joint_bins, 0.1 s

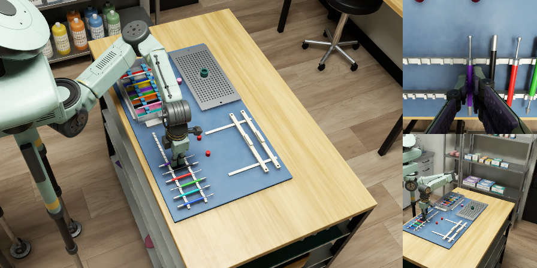R joints -33 105 79 128 -108 -90 84, 530 -203 38, 0 1 -100, -1 -100 -1, 7. Torso joints 618. Base. Camera 186 -983 1289, 30 54 -79, 91 -41 6

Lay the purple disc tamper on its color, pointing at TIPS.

128 129 125 126 125 126 129 0 128 128 128 128
